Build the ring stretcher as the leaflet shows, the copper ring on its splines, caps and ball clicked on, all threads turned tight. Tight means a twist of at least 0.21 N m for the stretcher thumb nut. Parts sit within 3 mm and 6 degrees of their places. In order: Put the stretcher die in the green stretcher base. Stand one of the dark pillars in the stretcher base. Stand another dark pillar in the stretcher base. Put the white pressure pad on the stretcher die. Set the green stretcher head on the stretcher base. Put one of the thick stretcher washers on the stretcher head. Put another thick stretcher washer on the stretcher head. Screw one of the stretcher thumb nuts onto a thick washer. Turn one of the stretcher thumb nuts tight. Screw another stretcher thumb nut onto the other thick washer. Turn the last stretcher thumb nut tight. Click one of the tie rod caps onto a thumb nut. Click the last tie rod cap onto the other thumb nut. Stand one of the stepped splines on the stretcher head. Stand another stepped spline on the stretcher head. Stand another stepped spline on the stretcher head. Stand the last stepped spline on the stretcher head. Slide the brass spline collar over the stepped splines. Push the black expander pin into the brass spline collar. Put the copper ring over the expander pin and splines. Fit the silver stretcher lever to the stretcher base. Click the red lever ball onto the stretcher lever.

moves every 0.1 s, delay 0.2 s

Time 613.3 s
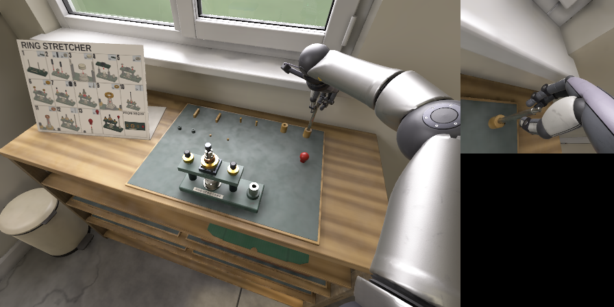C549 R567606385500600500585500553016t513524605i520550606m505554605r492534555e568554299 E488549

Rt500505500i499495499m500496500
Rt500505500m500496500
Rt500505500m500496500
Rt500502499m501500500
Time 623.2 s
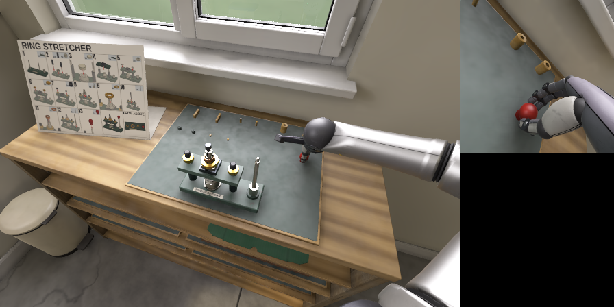C549 R557629357500600500547500588022t513521605i520556606m506556606r492534555e593564280 E488549

R499498500r500500497
R499492500i500496499
R498485499r500500498
R494479495r500500498
R488476490
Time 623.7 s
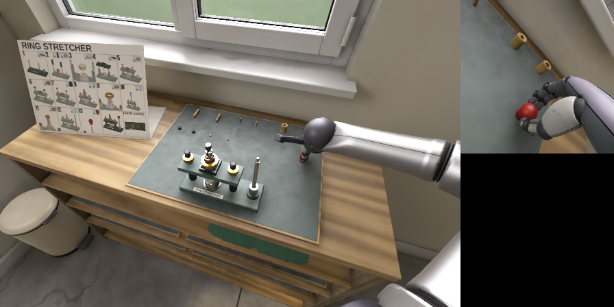C549 R557629357500600500547500588021t513522604i520556605m506556605r492534552e593563280 E488549

R479471483r500500498
R471466477
R464460472
R460456469r500501499
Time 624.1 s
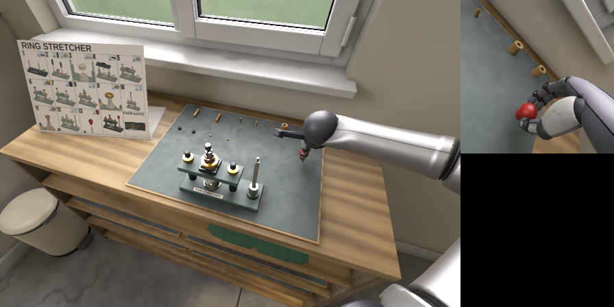C549 R554622354500600500547500588021t513522604i520556605m506555605r492534551e593562279 E488549

R458454466
R457454465
R456454465
R456454465r500501499
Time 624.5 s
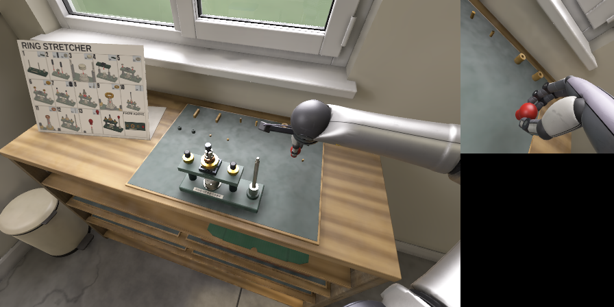C549 R542609345500600501547500588021t513523604i520556605m506555605r492535549e591556278 E488549

R455455465
R456456465
R460460468
R465466472
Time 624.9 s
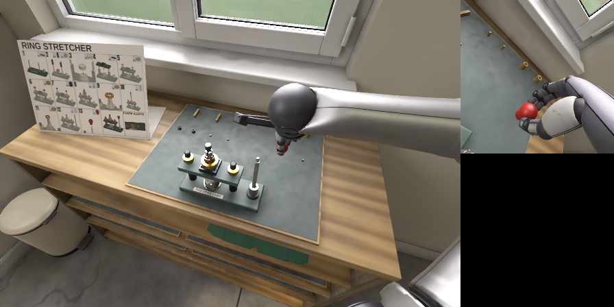C549 R529595335500600501547499588021t513523604i520556605m506555605r492535548e585545279 E488549

R473475479
R480484484
R488496491
R493505495
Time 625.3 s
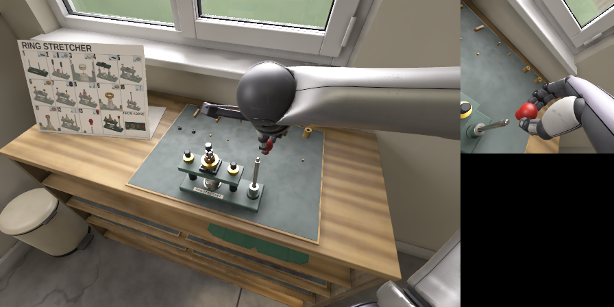C549 R517584326500600501547499588021t513523604i520556605m506555605r492536548e578536278 E488549

R497508498
hold
hold
hold
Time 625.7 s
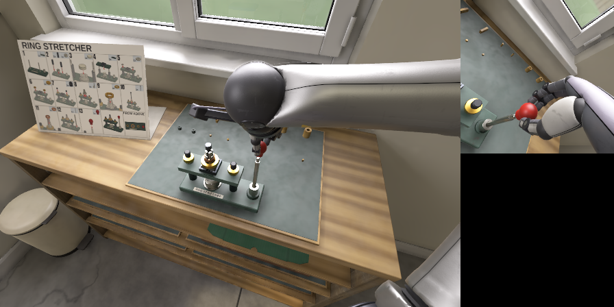C549 R514584323500600500547500588021t513523604i520556605m506555605r492536548e575534279 E488549

hold
R499501500
R499502500499500500500
R499504499
R499505499
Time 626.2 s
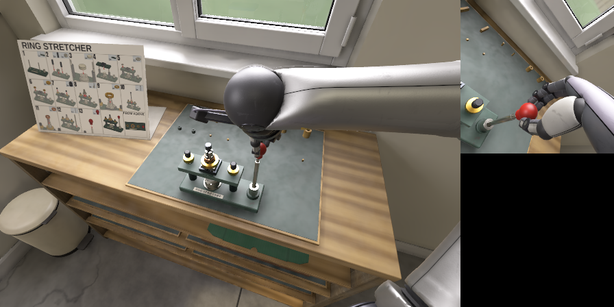C549 R514585324500600500547500588021t513523604i520556605m506555605r492536548e575534279 E488549

R498506499
R498506500
hold
hold
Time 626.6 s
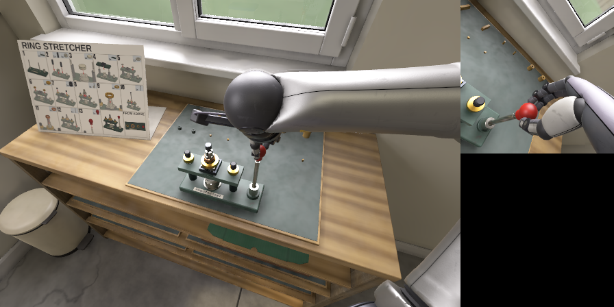C549 R514586323500600499547501588021t513523604i520556605m506555605r492536548e575535279 E488549

R499501499
hold
hold
hold
R499502499t501505499i499497500m500498500
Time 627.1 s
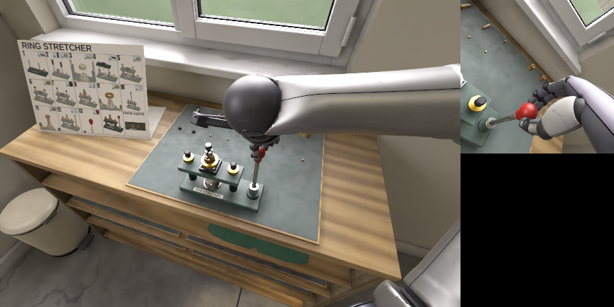C549 R514587323500600499547501588021t513523604i520556605m506555605r492536548e575535280 E488549

R499505499t500502500i500499500m500499500
Rt500499500i500501500m500501500
R499503500501501500500t500498500i500502500m500502500
R499501500501502500500t500497500i500504500m500504500
R499499500t500496500i500505500m500505500
